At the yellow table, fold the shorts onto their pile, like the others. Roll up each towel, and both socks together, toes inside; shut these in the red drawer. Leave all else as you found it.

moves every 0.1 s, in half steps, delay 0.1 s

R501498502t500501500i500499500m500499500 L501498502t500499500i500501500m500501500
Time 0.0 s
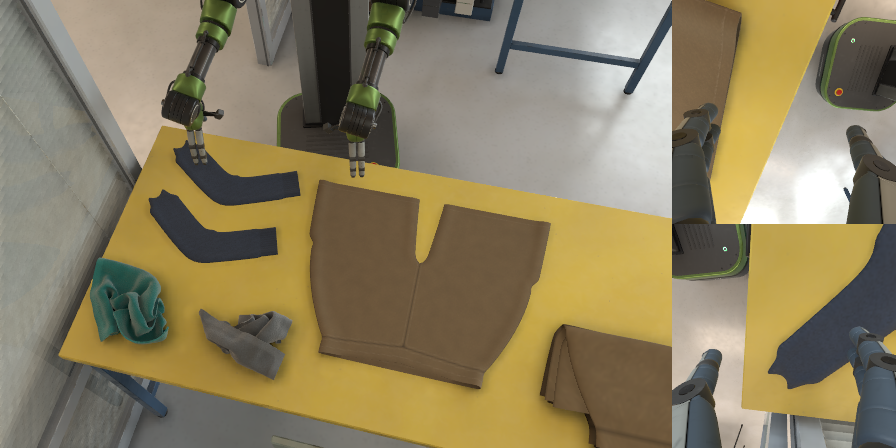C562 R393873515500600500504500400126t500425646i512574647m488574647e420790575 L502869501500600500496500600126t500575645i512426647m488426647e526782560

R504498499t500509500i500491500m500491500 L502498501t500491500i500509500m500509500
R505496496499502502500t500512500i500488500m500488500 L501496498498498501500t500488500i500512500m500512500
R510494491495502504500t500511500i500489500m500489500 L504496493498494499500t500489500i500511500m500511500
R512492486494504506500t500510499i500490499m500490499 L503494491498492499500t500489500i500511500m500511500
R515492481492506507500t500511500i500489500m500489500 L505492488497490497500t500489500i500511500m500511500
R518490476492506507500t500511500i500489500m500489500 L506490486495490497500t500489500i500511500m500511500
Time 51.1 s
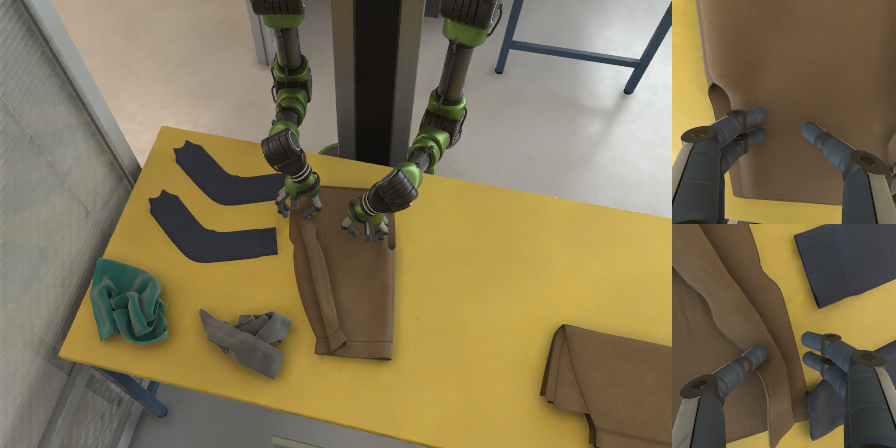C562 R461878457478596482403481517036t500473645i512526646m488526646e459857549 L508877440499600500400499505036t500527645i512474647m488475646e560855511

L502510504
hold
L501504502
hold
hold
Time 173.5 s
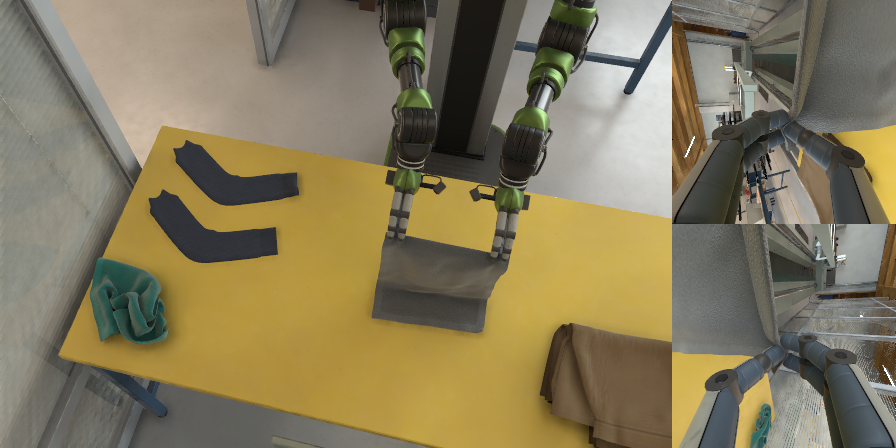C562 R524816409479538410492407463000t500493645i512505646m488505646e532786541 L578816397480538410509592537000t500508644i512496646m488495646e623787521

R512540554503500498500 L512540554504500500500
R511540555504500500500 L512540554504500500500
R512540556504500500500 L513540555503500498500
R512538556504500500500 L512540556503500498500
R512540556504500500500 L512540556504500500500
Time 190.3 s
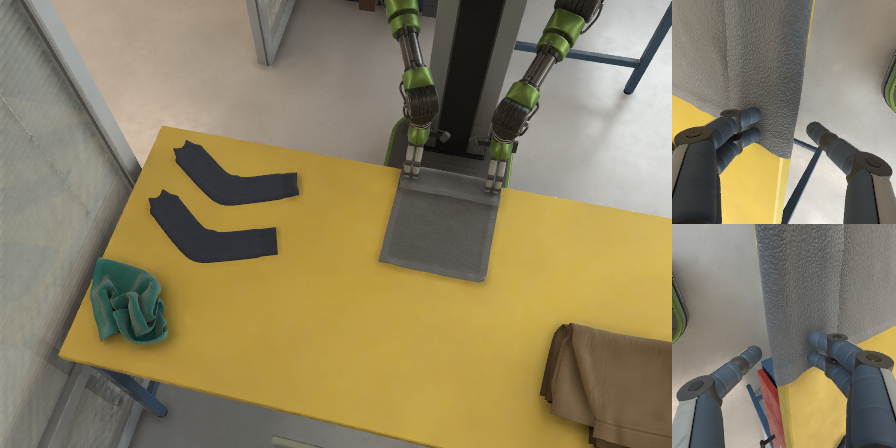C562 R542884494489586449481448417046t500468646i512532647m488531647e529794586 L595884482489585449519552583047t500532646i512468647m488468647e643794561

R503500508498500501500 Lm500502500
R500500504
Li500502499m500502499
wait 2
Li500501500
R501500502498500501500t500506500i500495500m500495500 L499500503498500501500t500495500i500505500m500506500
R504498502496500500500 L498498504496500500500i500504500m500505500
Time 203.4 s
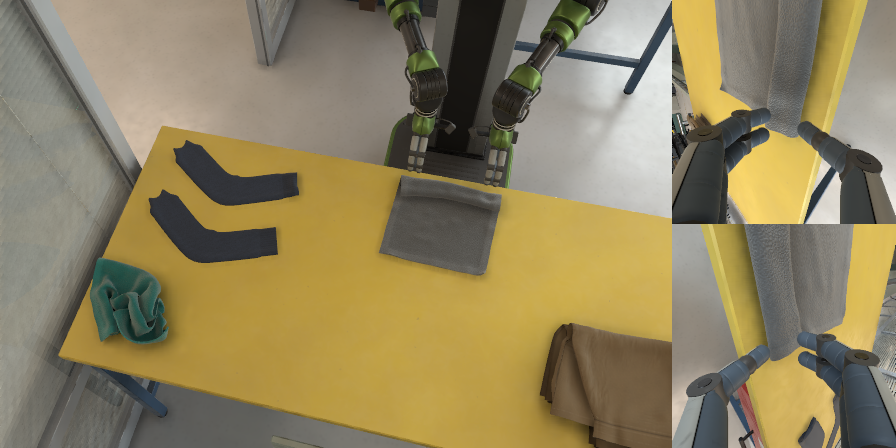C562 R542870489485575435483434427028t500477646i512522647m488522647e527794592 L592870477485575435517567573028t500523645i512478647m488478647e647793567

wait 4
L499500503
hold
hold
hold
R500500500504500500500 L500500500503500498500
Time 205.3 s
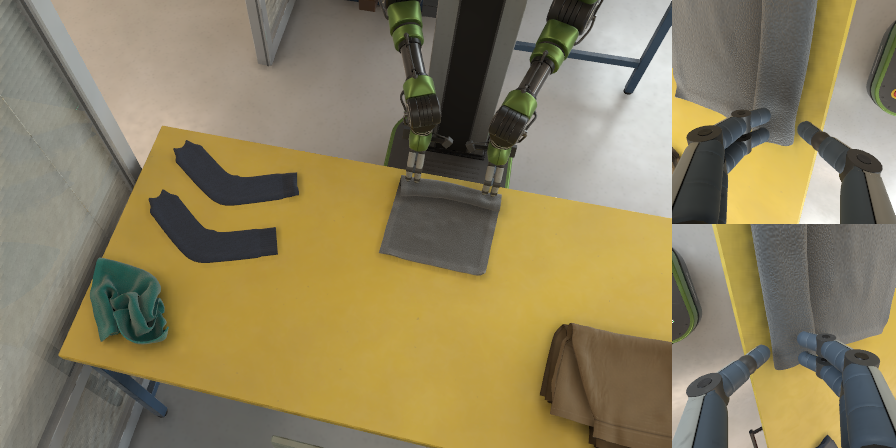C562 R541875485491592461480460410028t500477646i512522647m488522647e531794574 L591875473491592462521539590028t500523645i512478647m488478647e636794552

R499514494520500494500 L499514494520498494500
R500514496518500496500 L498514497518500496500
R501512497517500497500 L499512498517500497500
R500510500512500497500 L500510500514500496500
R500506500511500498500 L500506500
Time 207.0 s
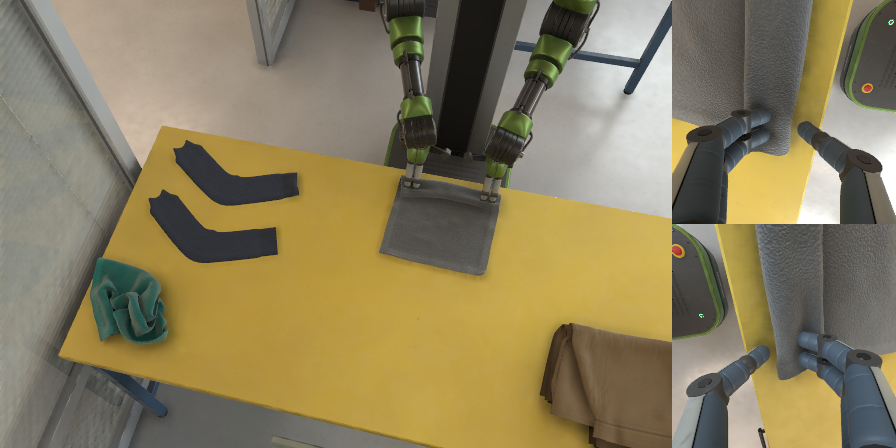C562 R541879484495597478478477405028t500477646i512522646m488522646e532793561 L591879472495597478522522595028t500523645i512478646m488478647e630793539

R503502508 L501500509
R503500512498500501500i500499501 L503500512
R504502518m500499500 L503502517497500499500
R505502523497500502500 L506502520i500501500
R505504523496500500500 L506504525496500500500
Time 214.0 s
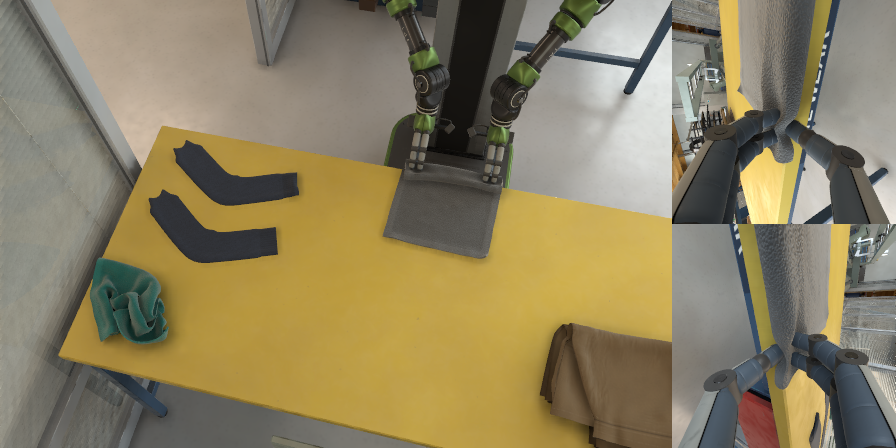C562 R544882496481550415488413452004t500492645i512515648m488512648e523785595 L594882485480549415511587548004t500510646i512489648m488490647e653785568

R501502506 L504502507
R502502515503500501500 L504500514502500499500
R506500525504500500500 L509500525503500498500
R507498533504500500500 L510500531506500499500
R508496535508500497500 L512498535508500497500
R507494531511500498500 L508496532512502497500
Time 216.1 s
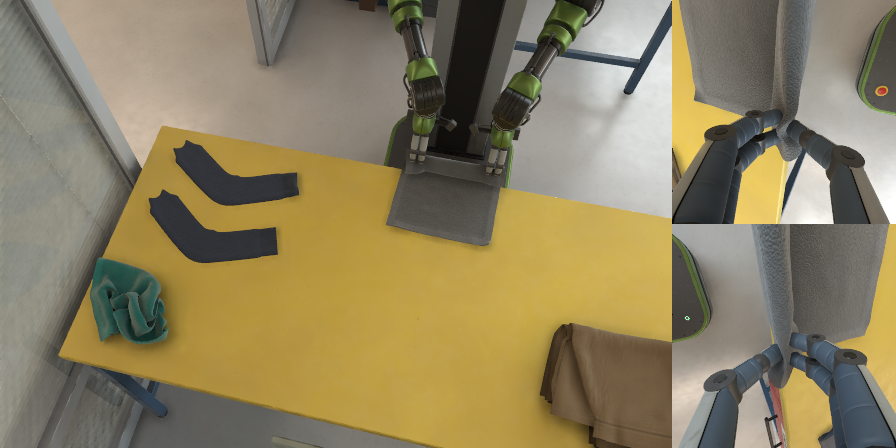C562 R544871496491593464479462410003t500491645i512513647m488511647e530787583 L594871484491593464521537590002t500510646i512490646m488492646e641786559

R490506466535502492500 L492506465534500490500
R492508468535500492500 L493508467534500490500
R491508470535500492500m500486494 L494508471534500490500
R493508474536500489500 L495510473534500490500
R492510476535500492500 L494510475535500492500
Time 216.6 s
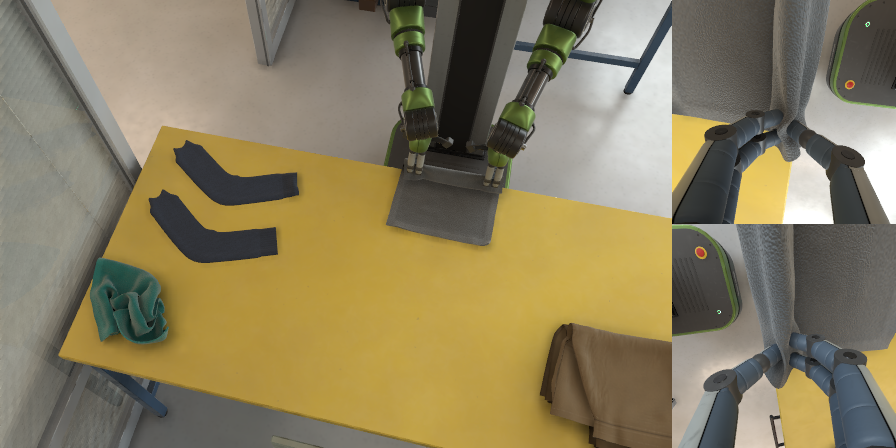C562 R542873489497599488478488403003t500491645i512512647m488511647e533785562 L592873478497599488523512597002t500511646i512491646m488493646e630785540

R494510480534500490500 L494510480534500490500
R496510482531500493500 L497510483532500492500
R496508486526502493500 L499508487526500493500
R497506492518500496500 L499506491518500496500
R499502498512500497500 L501502497511500498500
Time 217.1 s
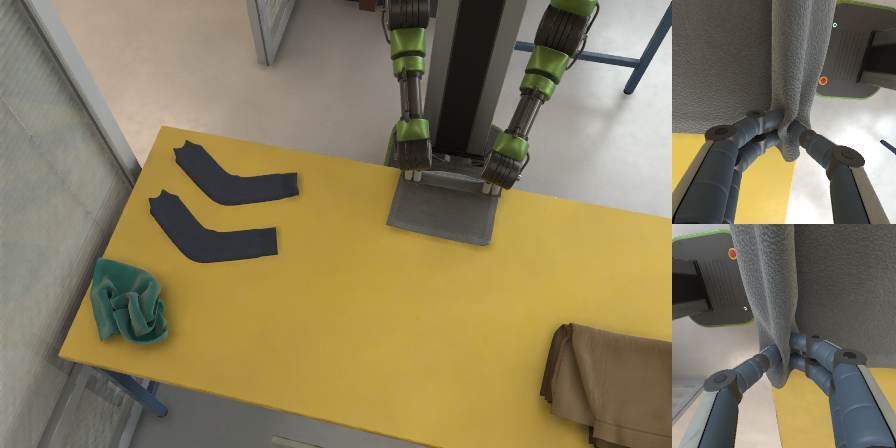C562 R542875485502599511477511403003t500491645i512512647m488510647e533777538 L591875474502599511523489597001t500511646i512491646m488493646e620777518

R499500503 L501500502
L502498503502500499500
hold
hold
hold
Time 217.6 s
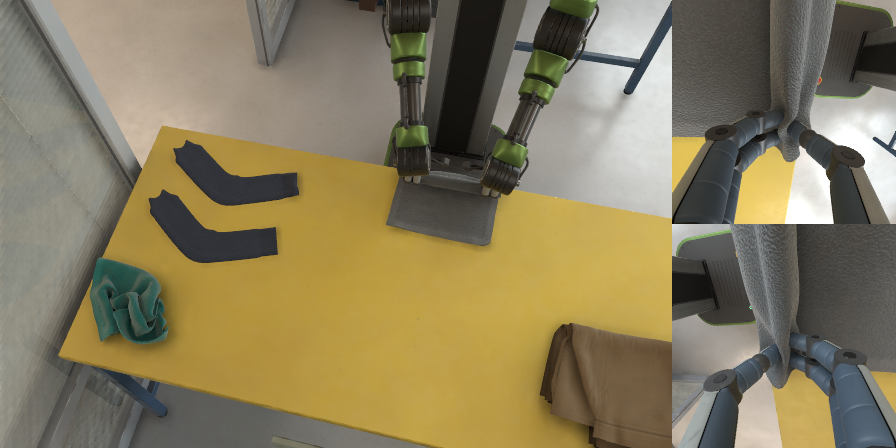C562 R542876485503599514478515404003t500491645i512512647m488510646e533773531 L591875474503599514523485596001t500511646i512492646m488493646e617774513

hold
Rt500514493i500488495m500489495 Lt500485492i500510496m500509496
R499498503t500502497i500498498m500499498 L501500502t500496496i500500499m500499499
R498498501498500501500t500489500i500508500m500510500 L500500500t500509499i500489501m500487501
R499498498t500485500i500512500m500513500 L499498498497500499500t500513500i500485501m500483501
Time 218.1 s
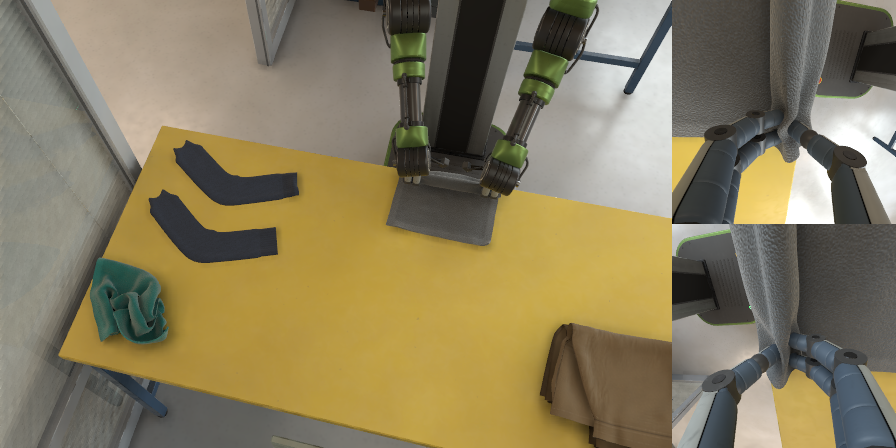C562 R541876485503599514478515404006t500489645i512513646m488511646e533773531 L591876473503599514523485596004t500512645i512490646m488492646e617774513

R498498497497500502500t500485501i500512501m500514501 L500498496496498500500t500514500i500485501m500483501
R499498494496500500500t500491500i500507500m500508500 L499498494t500509500i500491500m500491500
R499498494494500501500t500498500i500502500m500503500 L499498494496500500500t500503500i500497500m500497500
R499498494 L499498494494500501500
R499498494494500501500i500499500 L497498492494500501500t500499500m500501500
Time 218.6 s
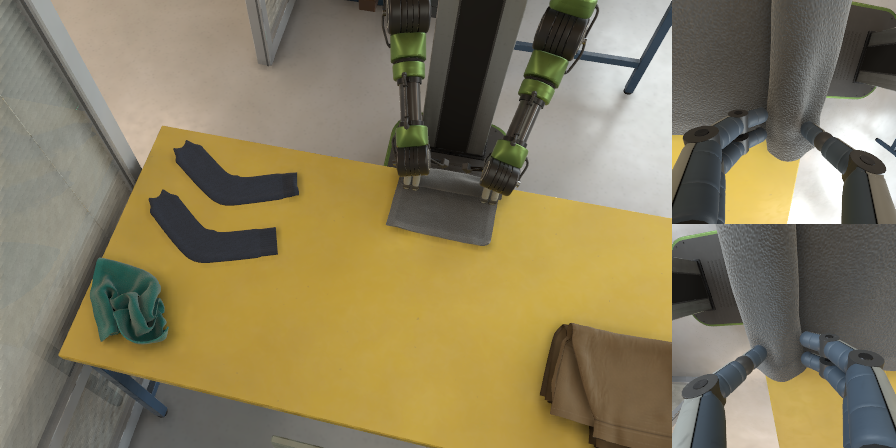C562 R541876483502599512477512403033t500474645i512524647m488525646e533773531 L591876472503599512522488597034t500526645i512475646m488475647e617774512

R497496492494500501500t500505499i500495499m500496499 L496498490494500501500
R497496488492500503500t500509497i500492498m500493498 L497496488492500503500
R495496484489500502500 L496496486489500502500
R496494486489500502500t500504499i500497499m500496499 L497494488489500502500
R497494488488500503500t500500501i500500501m500499501 L497494488488500503500
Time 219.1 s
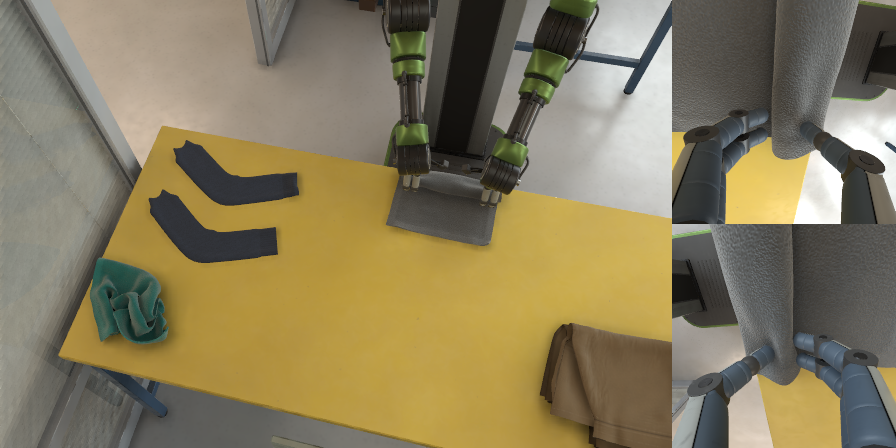C562 R540875481501600506477507403019t500482643i512517645m488519645e533774533 L590875469502600506522493597033t500525645i512476647m488476647e618775514

R497492492486500504500t500498501m500501501 L497492492486500504500
R501492497484500505500t500498501i500501501 L498492497484500505500
R501488502482500504500 L499488503483500503500
R501482506480500506500t500494502i500506501m500505501 L500482504480500506500
R501478506477500505500t500494501 L501478506477500505500
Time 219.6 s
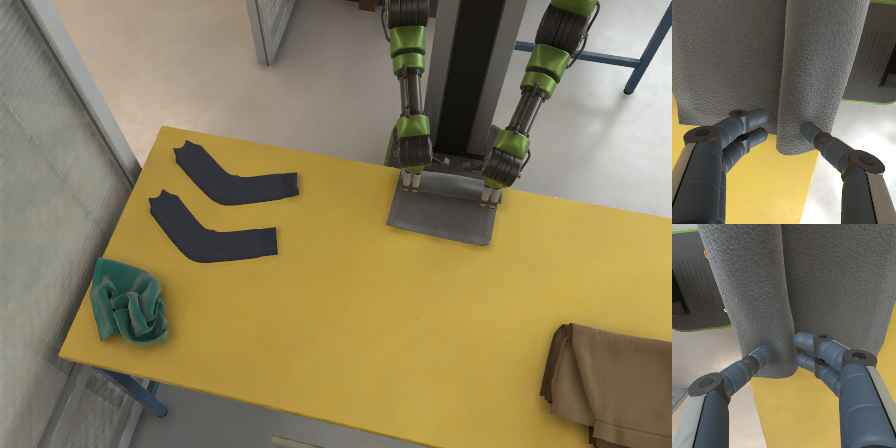C562 R540874479499600496477495403021t500480644i512518646m488519646e533778540 L590874467500600496522504597032t500525645i512476647m488476647e621778520

R503476508475500506500 L503476508475500506500
R503480508475500506500i500502500 L504480510475500506500
R502484511475500506500 L504484510474500507500
R503490512475500506500 L503490512474500507500
R503494517474500507500 L503494517474500507500
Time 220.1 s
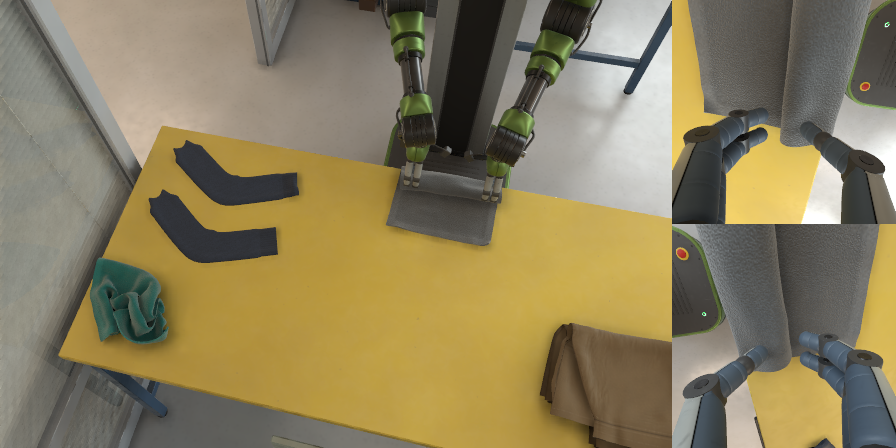C562 R540870480495598479478478405032t500475645i512524647m488524646e533783555 L590870468496598478522522595032t500525645i512476647m488476647e627784534

R506496520474500507500 L507496522474500507500
R507498526474500507500 L507498526474500507500
R507498531473500505500 L507498531474500507500
R508500535473500505500 L507500533474500507500
R507500531475500506500 L507500531477500505500
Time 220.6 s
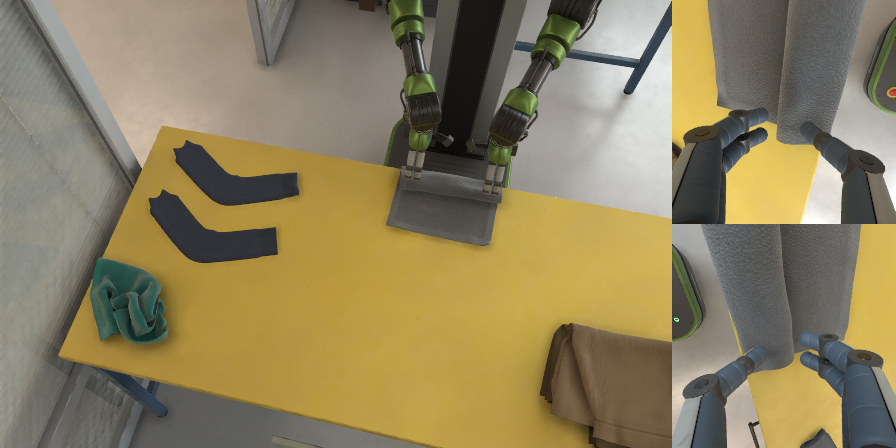C562 R541869484491591461479459411032t500475645i512524647m488524646e532786570 L591869472491591461520540589032t500525645i512476647m488476647e634786548

R506500525482500504500 L507500526482500504500
R505498516 L505500516488500503500
R501498509494500501500 L503500508
hold
hold
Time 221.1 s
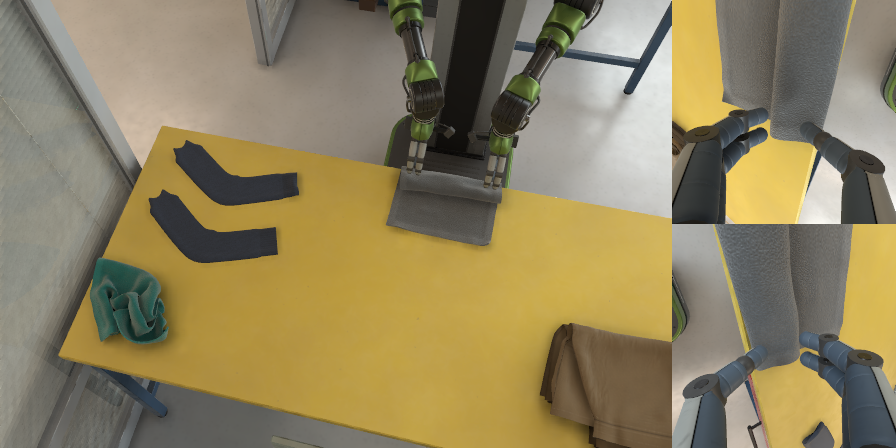C562 R542869488488587451480450416032t500475645i512524647m488524646e530787581 L592869476489587451519550584032t500525645i512476647m488476647e640787557

hold
hold
hold
hold
R502500503
hold
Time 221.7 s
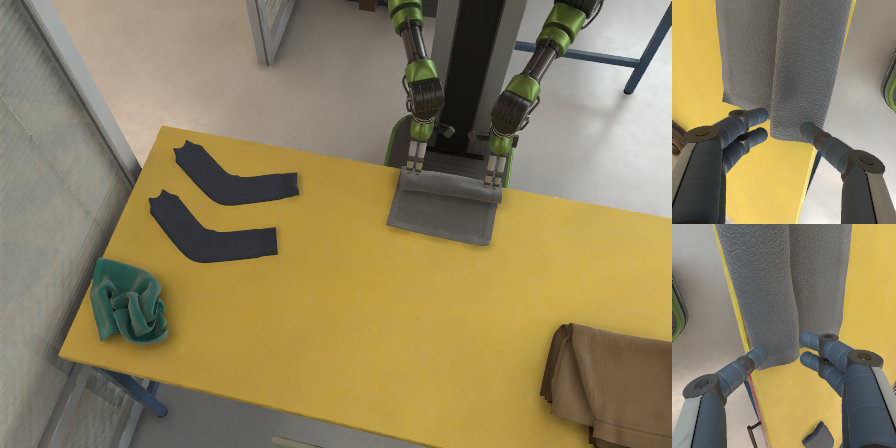C562 R542869488488586451480450416032t500475645i512524647m488524646e530787581 L592869476489587451519550584032t500525645i512476647m488476647e640787557

hold
R501500502
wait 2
B504500500
B515500500
B528501500
B538501500
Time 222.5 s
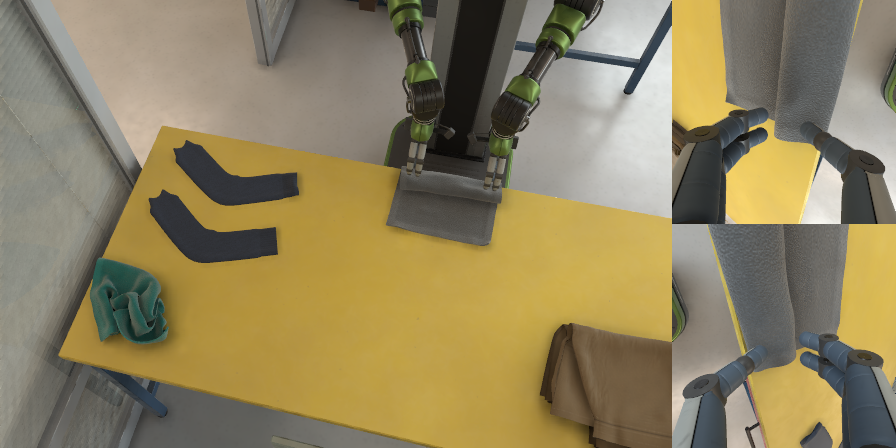C562 R541869483488586450480449416032t500475645i512524647m488524646e529787576 L591869472489586450519551584032t500525645i512476647m488476647e639787551

B540501499
B534501499
B521500500
hold
hold
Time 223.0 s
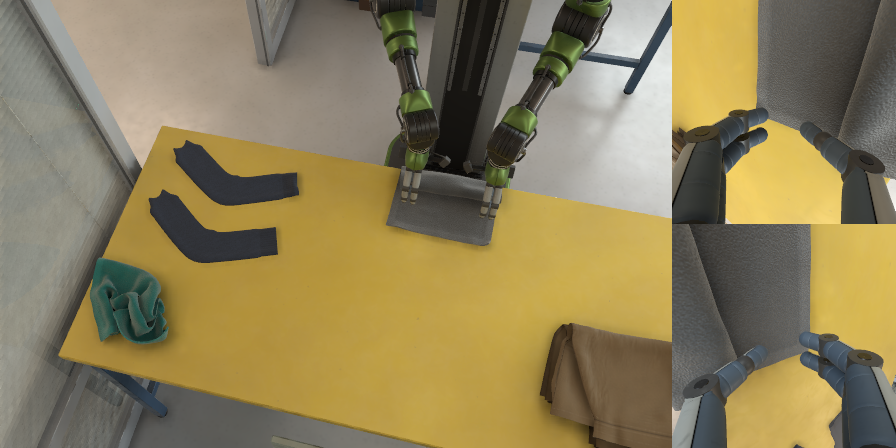C562 R537870465488587452480451415032t500475645i512524647m488524646e526787562 L587870453489587452519549585032t500525645i512476647m488476647e636787537

hold
hold
hold
hold
hold
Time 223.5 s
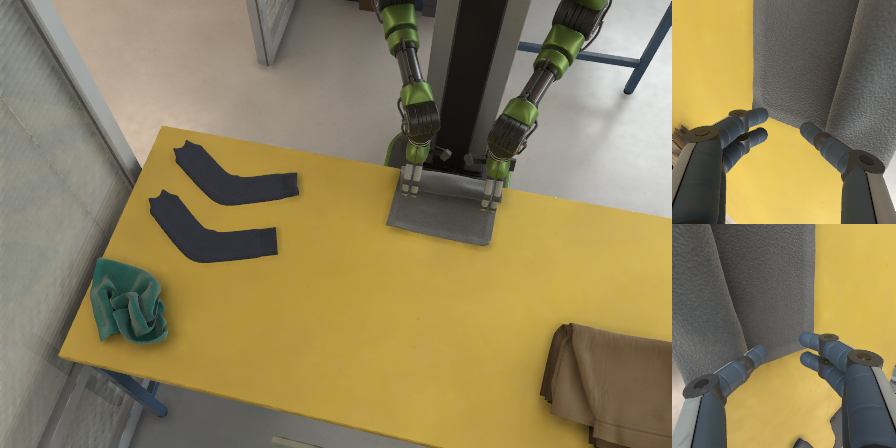C562 R538869469488586451480449416032t500475645i512524647m488524646e526787562 L588869457489586451519550584032t500525645i512476647m488476647e636787538

hold
hold
hold
hold
hold
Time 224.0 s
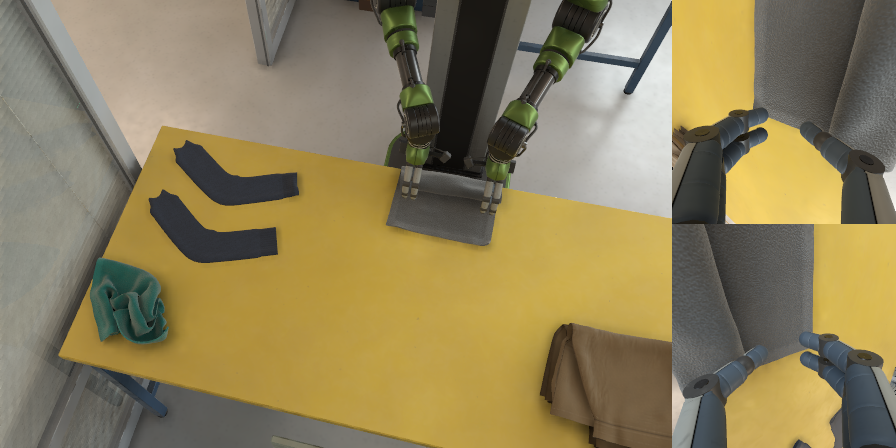C562 R538869469488586451480450416032t500475645i512524647m488524646e526787562 L588869457489586451519550584032t500525645i512476647m488476647e636787538

hold
R497500495504500500500 L497500495504500500500
R495498489510500496500 L495500492511500498500
R490500480517500497500 L489500483517500497500
R487502472523500495500 L484504475523500495500
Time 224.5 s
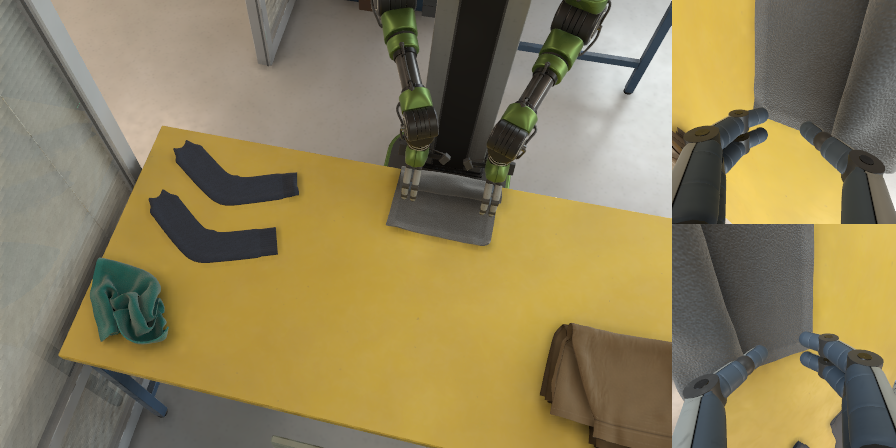C562 R537869467489588454480453414032t500475645i512524647m488524646e526787560 L587870455490588454520547586032t500525645i512476647m488476647e635787536

R486508466528500492500 L483506468528500492500
R485510465530500491500 L482510467531500493500
R486512466531500493500 L484512470531500493500
R488514470531500493500 L486514471531500493500
R491516475531500493500 L490516476529500494500
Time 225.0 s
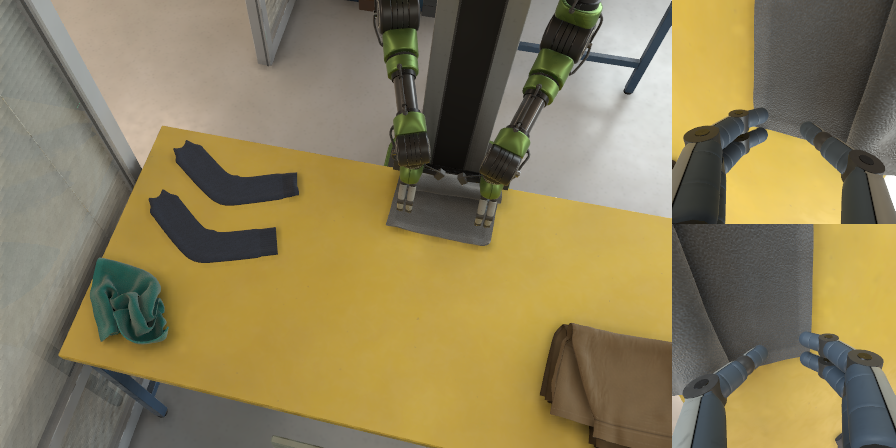C562 R534872460494597474478474406032t500475645i512524647m488524646e528784539 L583872449494597475522526594032t500525645i512476647m488476647e623784517

R492518476531500493500 L491518478529500494500
R493526478529500494500 L493526478529500494500
R494534480529500494500 L493534478528500492500
R496536482525500494500 L496536482525500494500
R498526489518500496500 L498526489520500494500
